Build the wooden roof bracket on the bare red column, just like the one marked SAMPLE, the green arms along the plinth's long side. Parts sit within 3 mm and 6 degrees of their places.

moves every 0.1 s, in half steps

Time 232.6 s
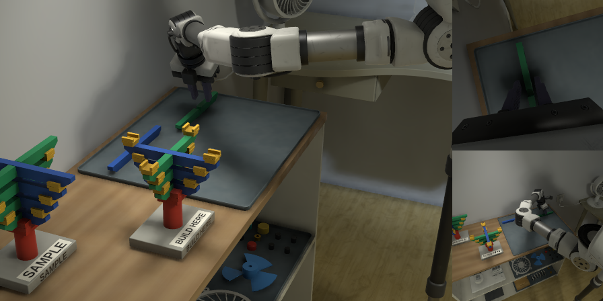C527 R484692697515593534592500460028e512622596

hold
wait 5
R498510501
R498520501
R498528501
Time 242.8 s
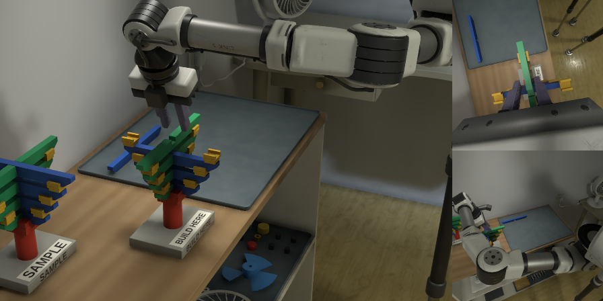C527 R476647562516593534592498461028e554595518

Re503456509
hold
hold
R500500500
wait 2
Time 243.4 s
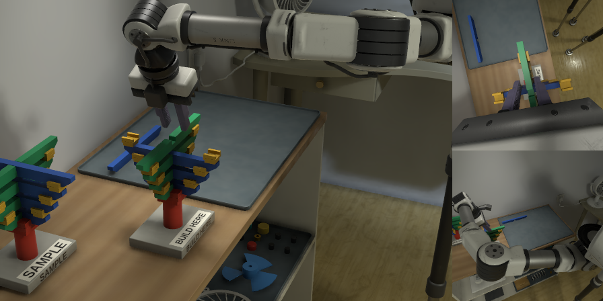C527 R476647562516593534592498461028e554590519

R499490504
R497484516
R489484542
R480494568
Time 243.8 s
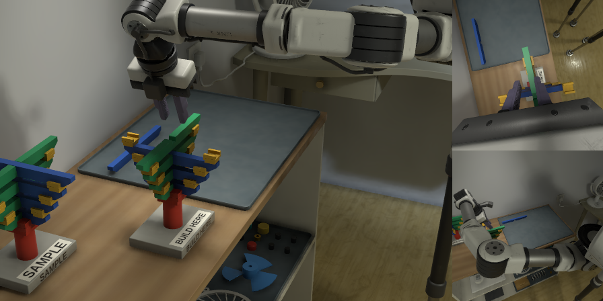C527 R475644567516593534592498461028e553589521

R474508593e456498534
R472520604e450500540
R473530608
R470534607
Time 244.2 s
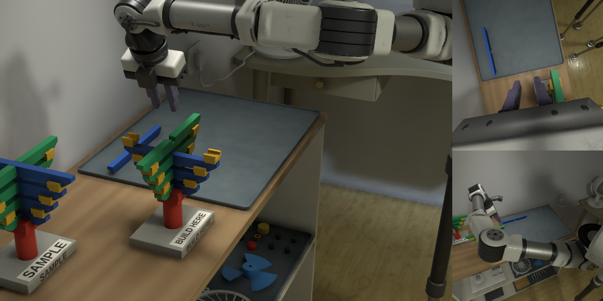C527 R469649587516593533592498461028e543589528

R470538605
R472542604501500502500
R473546604
R473546602
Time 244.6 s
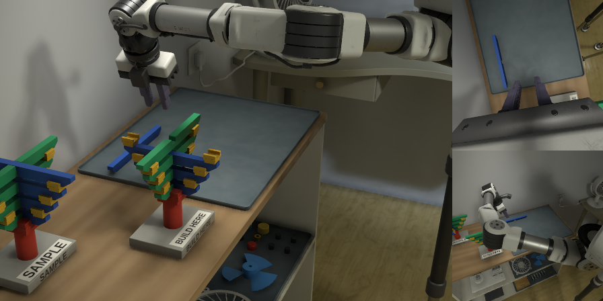C527 R464656605516593533592499460028e532594539

R473550602
R472552600
R474556599e453532575
R473558596e458532577
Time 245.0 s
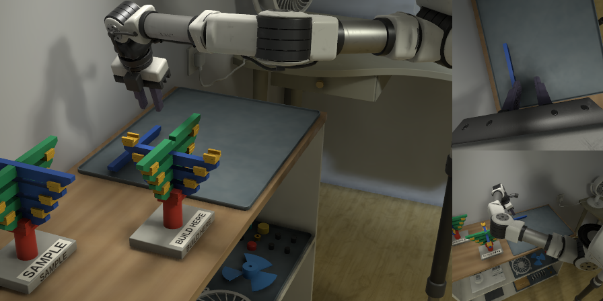C527 R458668628516593533592499460028e522600553

R475564595e465536577
R475566589e469540578
R480568578
R482566565501500502500
